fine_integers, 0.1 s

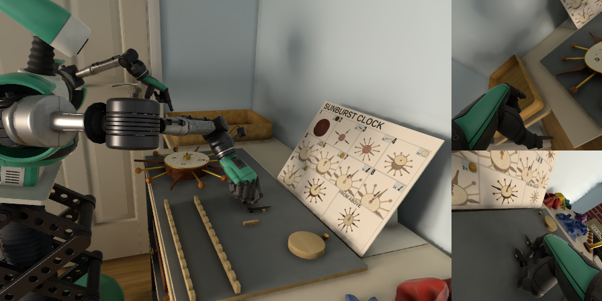R 590 -256 18, -1 -1 -100, 51 -86 1, 10, tips 17 29 105, 18 65 107, 7 44 74, -10 40 65, -21 39 59. L 426 298 167, 0 1 -100, -100 0 0, 61, tips 15 6 124, 15 -98 126, 6 -43 74, -10 -40 66, -22 -39 60. Base. Camera 291 -984 457, 30 89 -34, 95 -30 3
59012,-25605,1751,30201,8370,-123,1049,1725,2890,10536,1766,6515,10708,656,4363,7367,-977,4003,6516,-2149,3915,5895,42623,29825,16691,-22231,22139,76,6134,1481,584,12413,1493,-9752,12619,649,-4348,7434,-1009,-4011,6577,-2173,-3883,5955,0,0,0

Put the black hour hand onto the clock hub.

59035,-25602,1211,30196,8377,-106,1282,1704,2770,10689,1684,6688,10817,657,4357,7382,-978,4032,6568,-2115,3920,5920,42647,29831,16745,-22229,22139,70,6155,1543,524,12431,1498,-9959,12494,567,-4359,7463,-1014,-4004,6579,-2147,-3880,5951,0,3,0
